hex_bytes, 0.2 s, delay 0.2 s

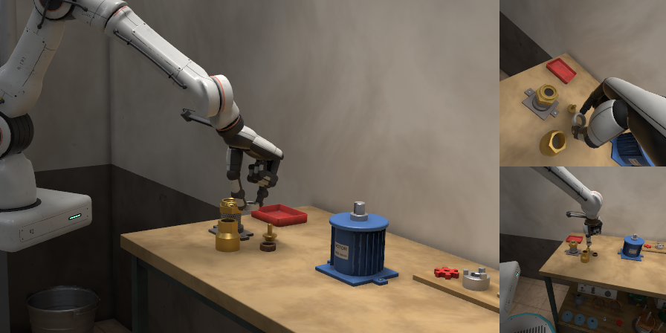R 11 470 1922, 1 100 -2, 76 1 65, 17, tips 22 41 176, 22 94 178, 9 64 89, -14 61 79, -31 59 72. Base. Camera 585, 0 20 98, 100 -2 0

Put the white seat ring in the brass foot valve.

9D48C57D9809803696FD3800800800800800800800800800800800800800800800800800800
